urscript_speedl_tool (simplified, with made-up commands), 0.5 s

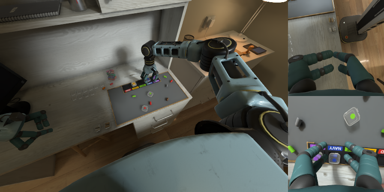R 42 514 462, 6 99 -13, -89 -1 -46, 42, tips 19 -29 131, 19 29 131, -19 29 131, -19 -29 131. L -382 398 92, 42 91 9, 21 0 -98, 0, tips 2 -1 132, 19 -13 106, -19 -13 106, -19 12 106. Base. Head -22 57. Camera 561, 0 84 54, 100 0 0

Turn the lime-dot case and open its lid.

right: speedl(in_tool([0.067, 0.020, 0.007, 0.18, -0.13, -1.70]), a=5)
right: rq_move(156)
right: set_thumb([0.000, 0.000, 0.000])
right: set_index([0.000, 0.000, 0.000])
right: set_middle([0.000, 0.000, 0.000])
right: set_ring([0.000, 0.000, 0.000])
left: speedl(in_tool([0.000, -0.001, 0.000, 0.00, 0.00, 0.00]), a=5)
left: rq_move(255)
left: set_thumb([0.000, 0.000, 0.000])
left: set_index([0.000, 0.000, 0.000])
left: set_middle([0.000, 0.000, 0.000])
left: set_ring([0.000, 0.000, 0.000])
set_base([0.000, 0.000, 0.000])
set_head([0.00, 0.00])
